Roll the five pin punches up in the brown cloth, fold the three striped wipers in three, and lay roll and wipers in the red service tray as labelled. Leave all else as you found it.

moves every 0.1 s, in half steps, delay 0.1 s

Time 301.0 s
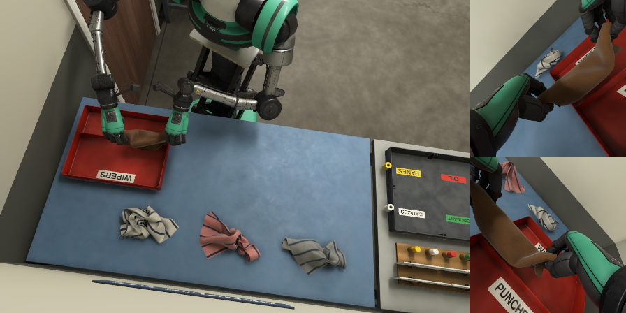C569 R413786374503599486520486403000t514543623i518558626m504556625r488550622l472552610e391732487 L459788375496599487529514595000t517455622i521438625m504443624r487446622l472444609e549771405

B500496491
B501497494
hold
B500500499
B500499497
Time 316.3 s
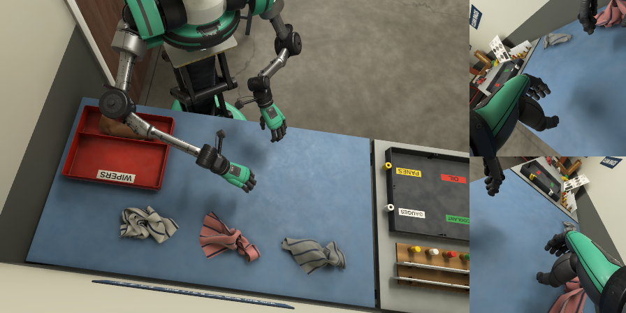C569 R525786334510599497596490476051t515514625i521580626m504580626r487581622l472583610e422732376 L553788383506599492442510581052t515487624i521420625m504420625r488420621l472417609e575769478

hold
hold
hold
R489498496500502500500
R475496491500504500500i500499500r500499500l500499500
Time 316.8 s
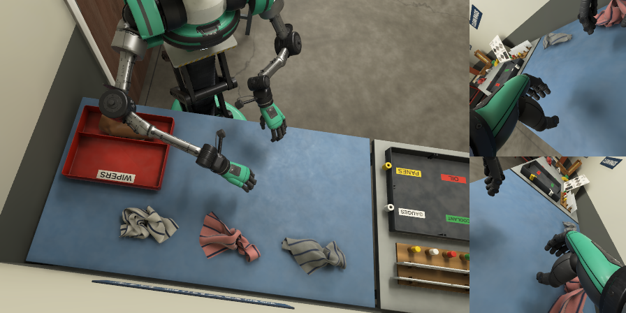C569 R525786334510599497596490476051t515514625i521580626m504580626r487581622l472583610e422732376 L553788383506599492442510581052t515487624i521420625m504420625r488420621l472417609e575769478

R453492482499508497500
R435490475499510497500t500501500m500499500
R421490470499512497500
R419492470501514498500r500499500l500499499
R418494469501514498500t500501500i500499500m500499500
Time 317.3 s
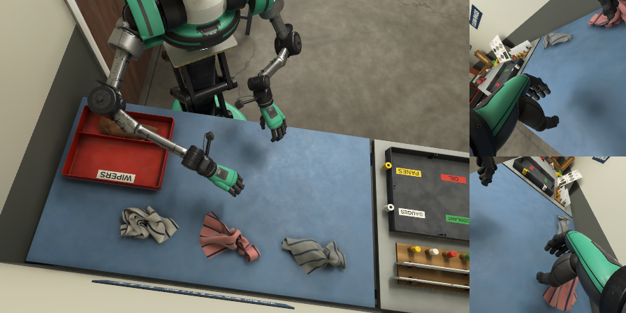C569 R512784329511599496594488469050t515514625i521579626m504579626r487580622l472582610e412731379 L553788383506599492442510581052t515487624i521420625m504420625r488420621l472417609e575769478

R419494470499514497500r500498500
R420494468499514497500t501505499i500497499m500498499l500499500e450482521
R420496468498514499500t500502500i500498500
R420496468500514500500t500504500i500498500m500498500
R421496470501514498500t500499500i500501500m500501500r500499500l500499500
